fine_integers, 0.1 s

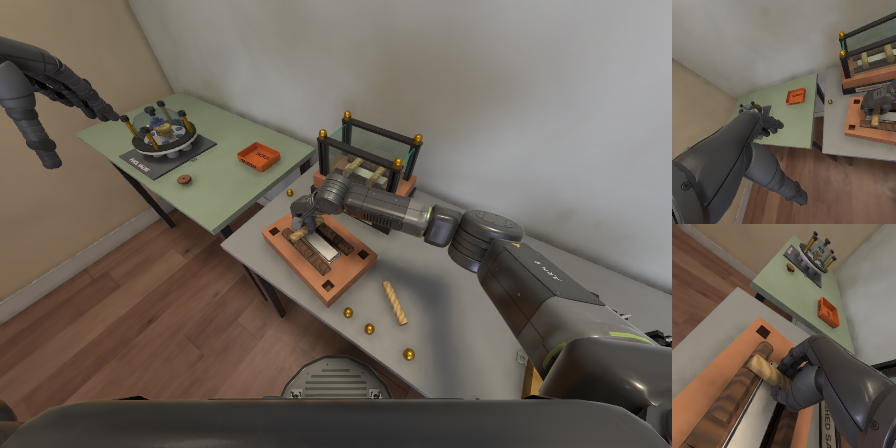R 500 94 89, 0 0 -100, 66 75 0, 19, tips 15 26 125, 21 60 126, 4 60 126, -13 58 121, -28 57 110. L 372 359 472, 0 0 -100, -100 0 0, 96, tips 15 12 123, 21 -106 124, 4 -106 125, -13 -107 122, -28 -104 102. Base. Head 0 51. Camera 69 3 651, 62 0 -79, 0 -100 0
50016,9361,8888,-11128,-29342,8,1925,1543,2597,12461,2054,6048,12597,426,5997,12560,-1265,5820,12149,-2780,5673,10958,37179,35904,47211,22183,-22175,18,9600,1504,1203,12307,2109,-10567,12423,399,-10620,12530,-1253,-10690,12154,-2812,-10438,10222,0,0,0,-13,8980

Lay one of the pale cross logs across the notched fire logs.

49989,9360,8912,-11127,-29333,16,564,1450,2595,12461,2053,5948,12597,426,5991,12655,-1237,5654,12061,-2773,5670,10959,37185,35912,47206,22182,-22173,20,9600,1504,1203,12307,2109,-10567,12423,399,-10620,12530,-1253,-10690,12154,-2812,-10438,10222,0,11,1,4,8975
